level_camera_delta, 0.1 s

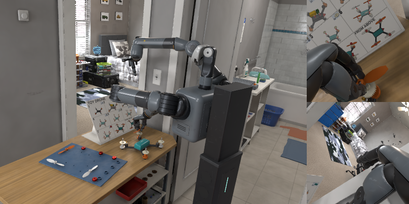R -109 357 1726, 11 90 41, -30 -37 88, 96, tips 17 -13 122, 29 106 123, 6 107 125, -18 107 121. L -32 742 1594, -2 100 6, 83 6 -56, 9, tips 16 -32 124, 24 -57 125, 6 -56 125, -13 -42 57. Base. Camera 828, 3 32 95, 100 -8 0

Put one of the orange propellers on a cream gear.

R500500500t500500500i500500500m500500500r500500500 L500500500500500500491t501489497i499506498m500506497r500501501 B500500500
